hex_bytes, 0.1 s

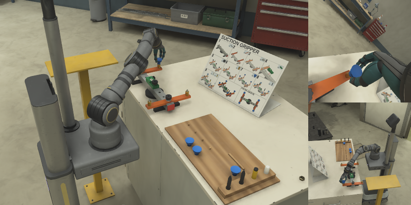R 32 869 1674, -1 100 0, 56 1 83, 38, tips 13 14 104, 20 64 106, 5 64 105. Base. Camera 1885, 0 57 82, 100 -1 0

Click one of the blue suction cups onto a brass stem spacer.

8018067D57F57FD800884800800800800800800800800800800800800
